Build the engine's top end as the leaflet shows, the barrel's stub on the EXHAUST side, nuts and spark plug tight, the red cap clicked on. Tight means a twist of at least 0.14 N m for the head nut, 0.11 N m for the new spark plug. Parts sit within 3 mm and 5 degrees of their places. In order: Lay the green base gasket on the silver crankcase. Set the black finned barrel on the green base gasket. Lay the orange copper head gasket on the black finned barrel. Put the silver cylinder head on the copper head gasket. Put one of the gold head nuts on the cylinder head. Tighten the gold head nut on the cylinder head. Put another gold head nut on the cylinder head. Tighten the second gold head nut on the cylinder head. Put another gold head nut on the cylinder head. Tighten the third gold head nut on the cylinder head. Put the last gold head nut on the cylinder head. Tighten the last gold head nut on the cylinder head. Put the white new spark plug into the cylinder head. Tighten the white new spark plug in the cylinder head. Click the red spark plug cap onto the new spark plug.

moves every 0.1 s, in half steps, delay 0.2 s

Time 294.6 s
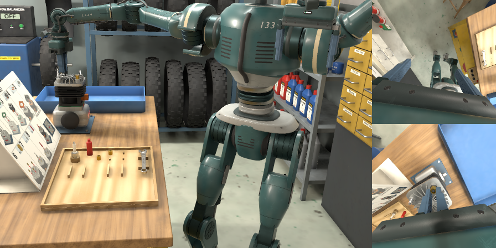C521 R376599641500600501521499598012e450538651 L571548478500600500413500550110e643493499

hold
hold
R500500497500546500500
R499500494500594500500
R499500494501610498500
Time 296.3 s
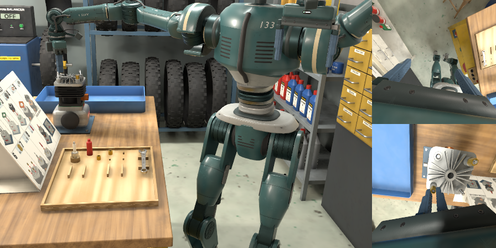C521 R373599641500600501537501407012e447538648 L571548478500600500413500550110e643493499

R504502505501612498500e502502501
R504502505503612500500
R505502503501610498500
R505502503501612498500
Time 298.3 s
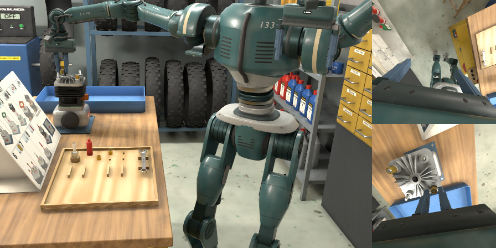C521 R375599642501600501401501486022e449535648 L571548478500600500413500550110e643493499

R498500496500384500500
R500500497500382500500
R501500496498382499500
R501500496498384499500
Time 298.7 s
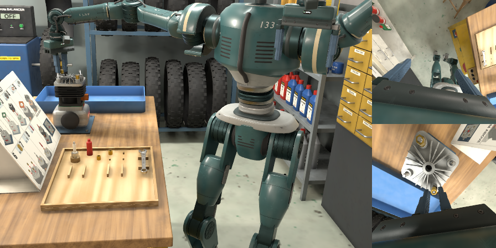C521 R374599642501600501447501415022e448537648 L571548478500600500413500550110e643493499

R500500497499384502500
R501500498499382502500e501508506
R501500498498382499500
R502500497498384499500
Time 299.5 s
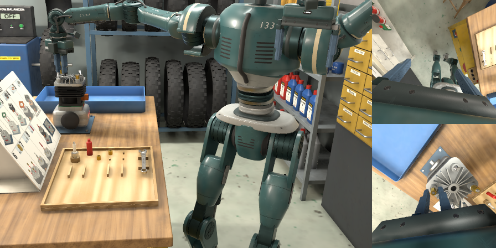C521 R375599641500600501593500464022e448537649 L571548478500600500413500550110e643493499

R500500500500382500500e502508504
R502500501500384500500
R502500501498384499500
R499500502498384499500
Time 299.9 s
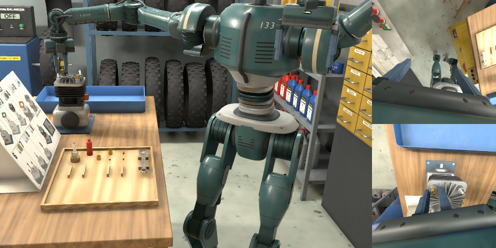C521 R375599641500600501587499549022e449538649 L571548478500600500413500550110e643493499

R499500502500390500478
R500500500500430500500
R500500500500472500500
hold
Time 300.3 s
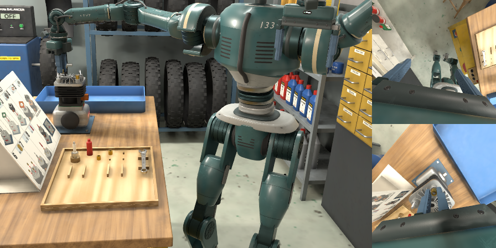C521 R375599641500600501525499597013e449538649 L571548478500600500413500550110e643493499

hold
R500500500500548500500
R500500500500594500500e502504501
R500500500500612500500
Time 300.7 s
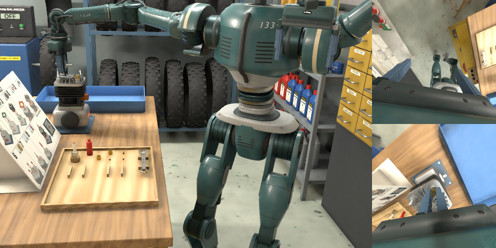C521 R375599641500600501523499597012e449538649 L571548478500600500413500550110e643493499

R500500500500612500500
R500500500502612501500
R500500500502614501500
R502500501500614500500
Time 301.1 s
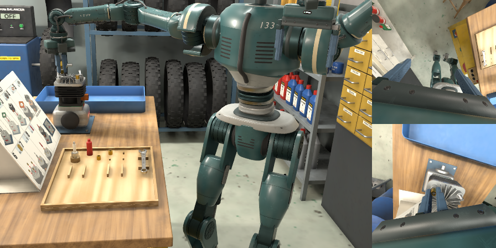C521 R375599641500600501587499548012e449538649 L571548478500600500413500550110e643493499

R502500501500612500500e499504502
R502500501501612498500
R502500501501614498500
R502500501503614500500
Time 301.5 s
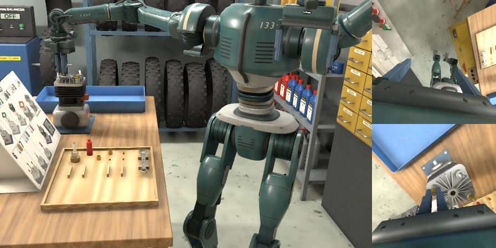C521 R375599641500600501594500467012e449538649 L571548478500600500413500550110e643493499

R502502501503612500500
R502502501501612498500
R502502501500614500500
R503502500501612498500e500502500
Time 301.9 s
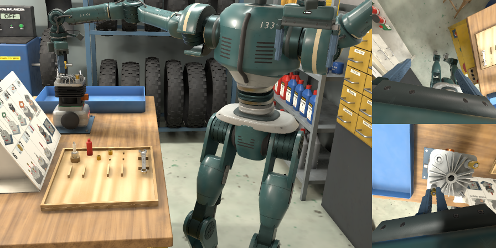C521 R375599641500600501537501407012e449537649 L571548478500600500413500550110e643493499

R503502500501612498500
R503502500501612498500
R503502500501614498500
R503502500501614498500
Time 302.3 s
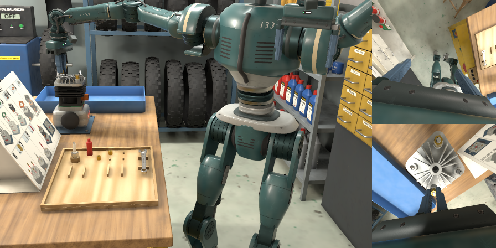C521 R375599641500600501455501410012e449536649 L571548478500600500413500550110e643493499

R503502500501612498500e498500499
R503502500501612498500
R503502500501612498500
R503502500501612498500
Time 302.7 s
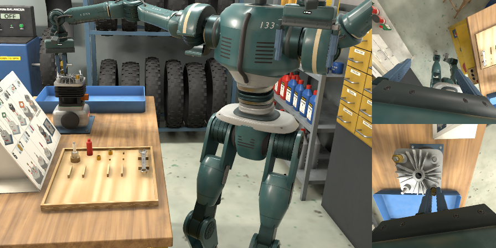C521 R375599641500600501407500464012e449535648 L571548478500600500413500550110e643493499

R503502500501614498500e498500499
R503502500501614498500
R501502498501600498510
R501502498501542498500
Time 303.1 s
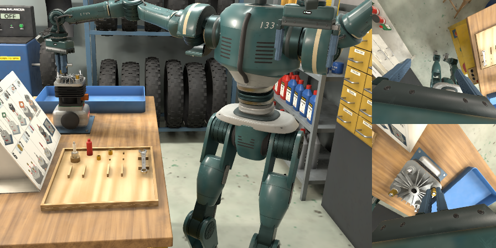C521 R375599641500600501417499555012e449534648 L571548478500600500413500550110e643493499

R500500500500476500500
R500500500500424500500
R499500502500396500500
R500500500498386499500e499510502
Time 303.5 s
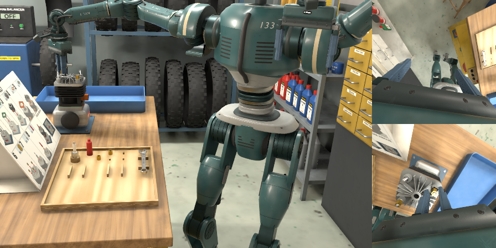C521 R375600641500600501426499567022e448534648 L571548478500600500413500550110e643493499

R500500500498384499500
R500500500500382500500
R500500500500382500500
R500500500500384500500
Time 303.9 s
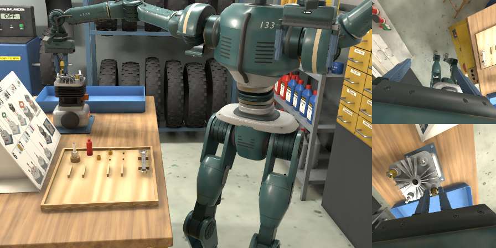C521 R375600641501600501401501488022e448535648 L571548478500600500413500550110e643493499

R498500499500384500500e500510503
R500500500498384499500
R500500500498382499500
R500500500500382500500
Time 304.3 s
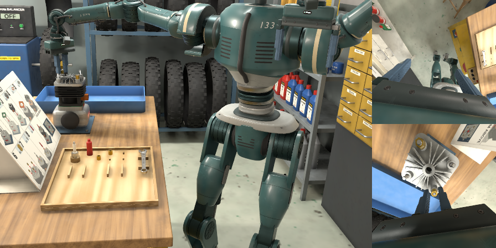C521 R375600641500600501446501416022e448536648 L571548478500600500413500550110e643493499

R500500500499382502500
R500500500498384499500
R500500500498384499500e497510500
R500500500498382499500
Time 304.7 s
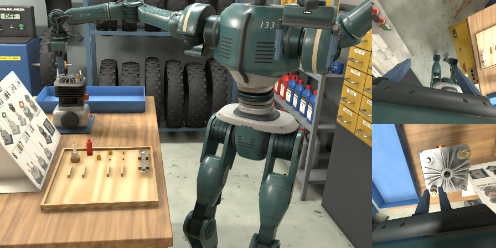C521 R375600641500600501530501405022e449536649 L571548478500600500413500550110e643493499

R500498500499382502500
R500500500500384500500
R500500500500384500500
R500500500498384499500
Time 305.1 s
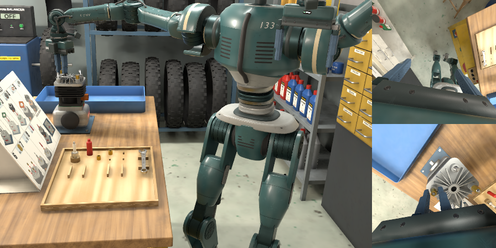C521 R375600641500600501588500452022e449537649 L571548478500600500413500550110e643493499

R500500500498384499500e503508502
R500500500500384500500
R500500500500382500500
R500500500498382499500
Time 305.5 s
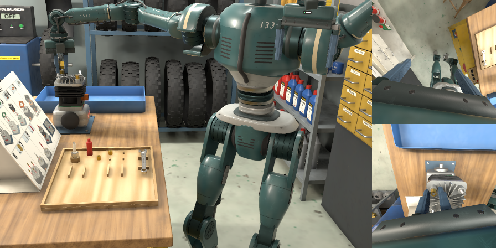C521 R375600641500600501589499546022e449538649 L571548478500600500413500550110e643493499

R500500500498392499478
R500500500500430500500
R500500500500472500500
R500500500500494500500
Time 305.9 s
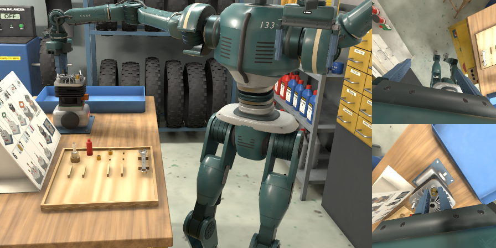C521 R375600641501600501528499596017e449538649 L571548478500600500413500550110e643493499

hold
hold
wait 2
R500500500500546500500
R500500500500594500500e502502501
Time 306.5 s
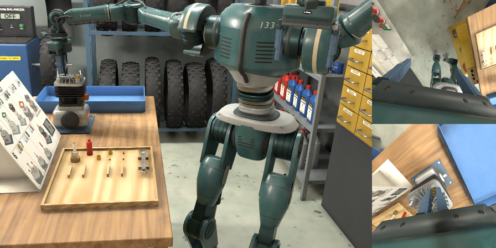C521 R375600641500600501522499598012e449538649 L571548478500600500413500550110e643493499

R500500500500612500500
R500500500502612501500
R500500500502612501500
R500500500500612500500e502502501
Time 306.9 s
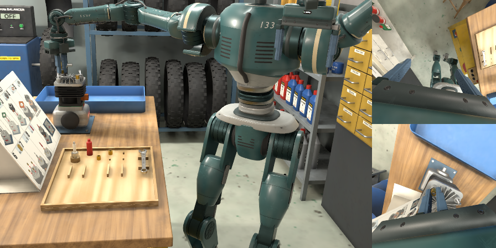C521 R375600641500600501577499564012e449538649 L571548478500600500413500550110e643493499

R502500501501612498500
R502500501501612498500
R502500501503612500500
R502500501503614500500
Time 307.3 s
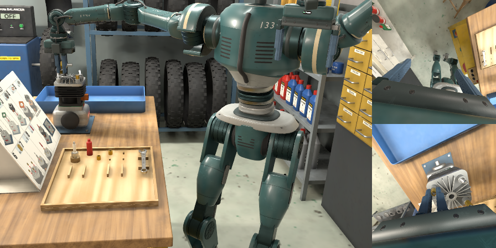C521 R375600641500600501599500486012e449538649 L571548478500600501413500550110e643493499

R502500501500614500500
R502500501500612500500e503502502
R502500501501612498500
R503500500501612498500
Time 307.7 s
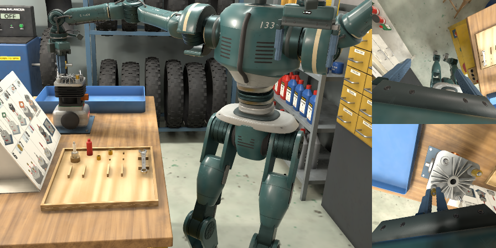C521 R375600641500600501555501416012e449537649 L571548478500600500413500550110e643493499

R503500500501612498500
R503500500503612500500
R503500500503612500500
R503500500500612500500e503498502
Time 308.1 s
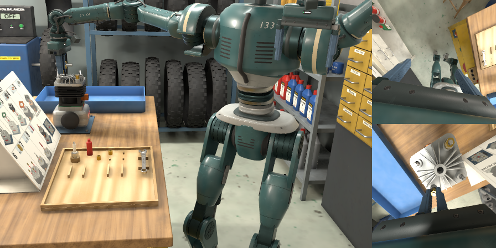C521 R374600641500600501474501403012e448536648 L571548478500600500413500550110e643493499

R503500500500612500500
R503502500501612498500
R503502500501612498500
R503502500501612498500e498500499
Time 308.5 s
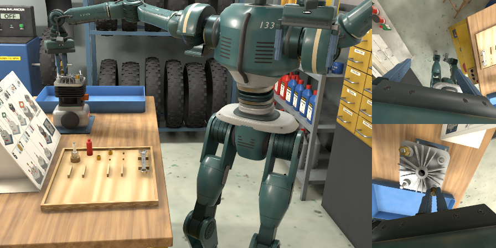C521 R375600641500600501411500455012e449536649 L571548478500600500413500550110e643493499

R503502500501612498500
R501502498501614498500
R501502498501612498500
R501502498501600498510
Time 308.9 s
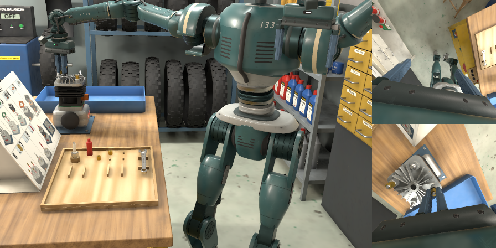C521 R375600641500600501407500537012e449535648 L571548478500600500413500550110e643493499

R501502498500542500500
R500502500500476500500
R499498502500424500500e500510503
R500498500500396500500
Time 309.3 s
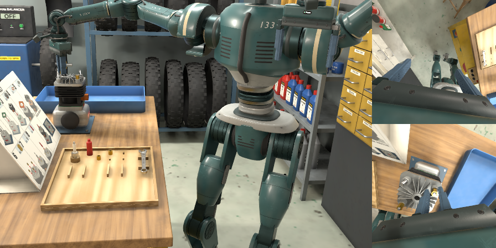C521 R375600641500600501435499576022e448533648 L571548478500600500413500550110e643493499

R500500500498386499500
R502500501500384500500
R500500500500382500500
R500500500500384500500
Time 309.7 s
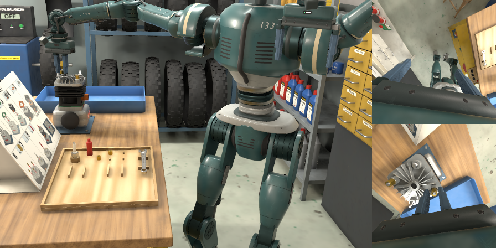C521 R375600641500600501400500510022e448535648 L571548478500600500413500550110e643493499

R500500500498384499500e499510502
R500500500500384500500
R498500499500384500500
R500500500500384500500
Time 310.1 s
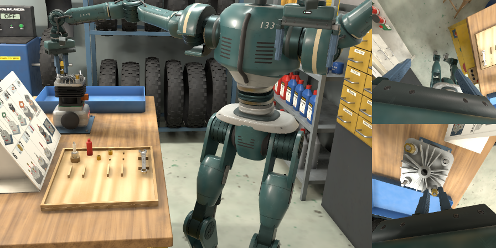C521 R375600641501600501429501430022e448536648 L571548478500600500413500550110e643493499

R500500500498382499500
R500500500498384499500e499510502
R500500500498384499500
R500500500499384502500
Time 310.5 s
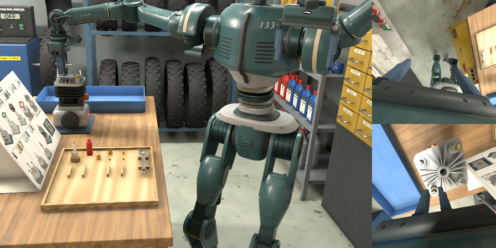C521 R375600641501600501509501400022e448536648 L571548478500600500413500550110e643493499

R500500500499384502500
R500498500498384499500
R500500500498382499500
R500500500500382500500e500508503
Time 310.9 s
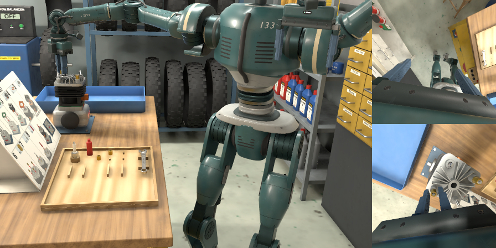C521 R375600641500600501575501434022e449537649 L571548478500600500413500550110e643493499

R500500500500384500500
R498500499498384499500
R500500500500382500500
R500500500500382500500
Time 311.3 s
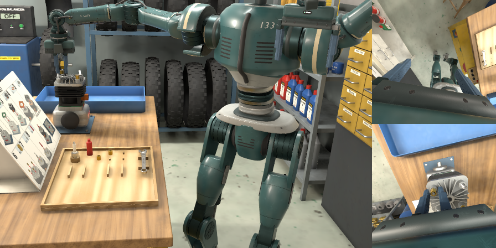C521 R375600641501600501597499526022e449538649 L571548478500600500413500550110e643493499

R502500501500384500500
R500500500498392499478
R500500500498430499500e502506501
R500500500500472500500
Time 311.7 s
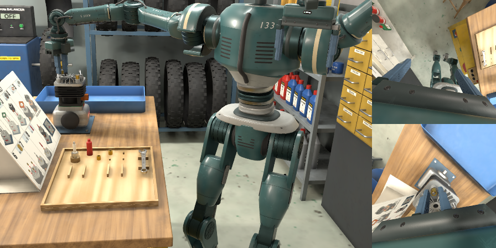C521 R375600641500600501543499590022e449538649 L571548478500600500413500550110e643493499

R500500500
hold
R500500500500500500500
hold
hold
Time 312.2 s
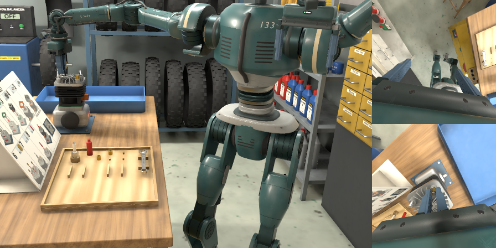C521 R375600641500600501522499598012e449539649 L571548478500600500413500550110e643493499

hold
R500500500500546500500
R500500500500594500500
R500500500500612500500
R500500500500612500500e502502501
R500500500503612500500
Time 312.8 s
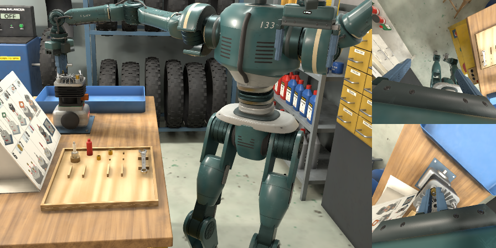C521 R375600641500600501562499579012e449538649 L571548478500600500413500550110e643493499

R500500500503612500500
R502500501500612500500
R502500501500614500500
R502500501500612500500e497500500
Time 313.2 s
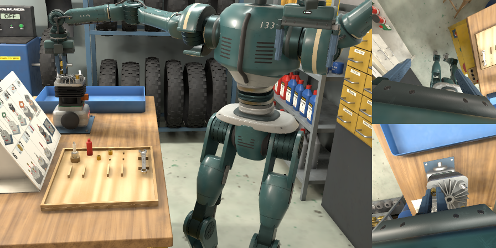C521 R375600641500600501600499507012e449538649 L571548478500600500413500550110e643493499

R502500501503612500500
R502500501503612500500
R502502501500612500500
R502502501500614500500
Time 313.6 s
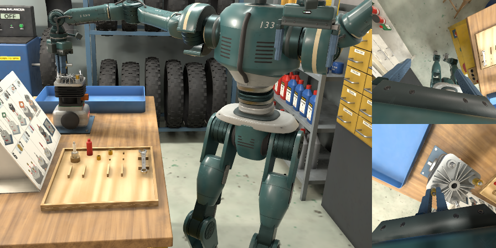C521 R375600641500600501571501430012e449537649 L571548478500600500413500550110e643493499

R502502501501612498500e498504499
R503502500501612498500
R503502500501612498500
R503502500501612498500
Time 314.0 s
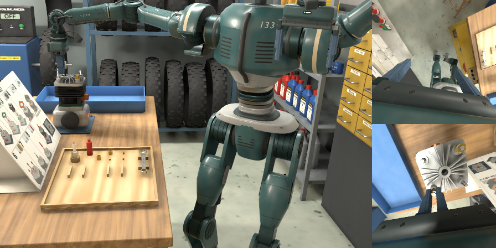C521 R375600641500600501495501400012e448537649 L571548478500600501413500550110e643493499

R503502500501612498500
R503502500501612498500
R503502500501614498500e498500499
R503502500501612498500
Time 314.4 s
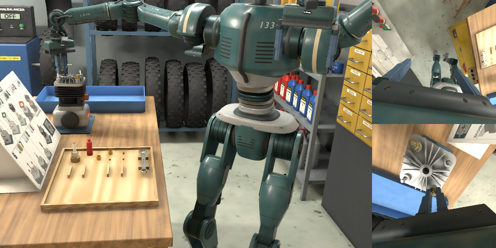C521 R375600641500600501422500437012e448536648 L571548478500600500413500550110e643493499

R503502500501612498500
R503502500501612498500
R501502498501612498500e500498497
R501502498501612498500
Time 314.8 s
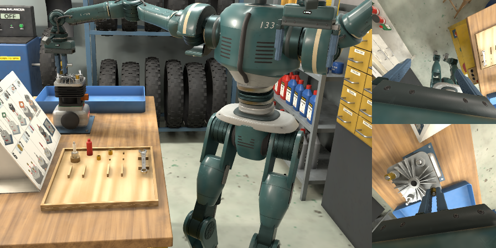C521 R375600641500600501401500516012e449535648 L571548478500600500413500550110e643493499

R501502498501600498510
R501502498501544498500
R500502500500476500500
R499500502500424500500e500508503
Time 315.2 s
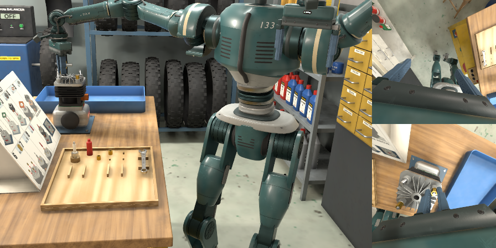C521 R375600641500600501438499579021e448534648 L571548478500600500413500550110e643493499

R500498500498396499500
R500500500498386499500
R500500500500382500500
R500500500500382500500
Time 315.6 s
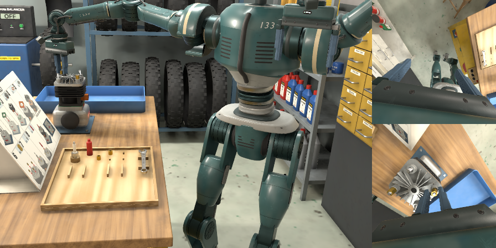C521 R375600641501600501405500531022e448535648 L571548478500600500413500550110e643493499

R500500500500384500500e502508504
R500500500498384499500
R500500500498382499500
R500500500499382502500
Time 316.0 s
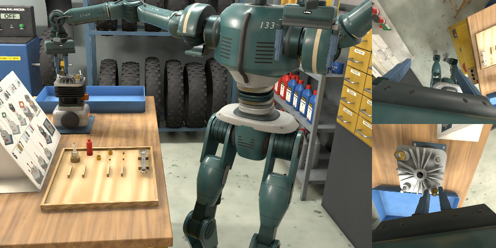C521 R375600641501600501415501447022e448536648 L571548478500600500413500550110e643493499

R500500500499384502500
R500498500498384499500
R500500500498382499500e499512502
R498500499500382500500
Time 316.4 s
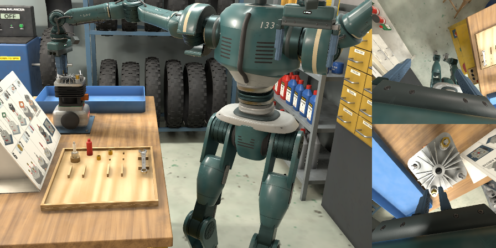C521 R375600641500600501476501403022e449536649 L571548478500600500413500550110e643493499

R500500500500384500500
R500500500500384500500
R500500500498384499500
R500500500498384499500
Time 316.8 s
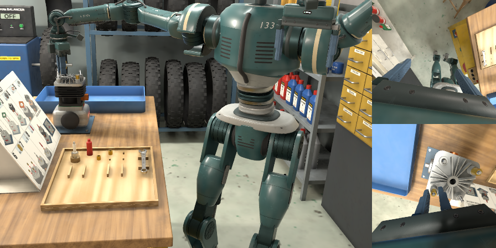C521 R375600641501600501568501426022e449537649 L571548478500600500413500550110e643493499

R500500500498384499500
R500500500500382500500e502510504
R500500500499382502500
R500500500498384499500
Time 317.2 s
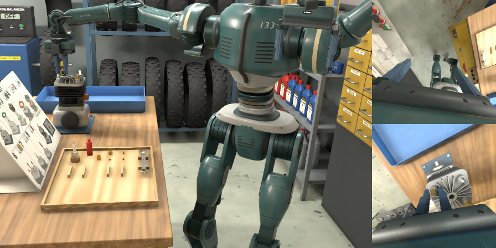C521 R375600641501600501600499504022e448537649 L571548478500600500413500550110e643493499

R500500503498384499500
R498500499500382500500
R500500500500392500478
R500500500500430500500
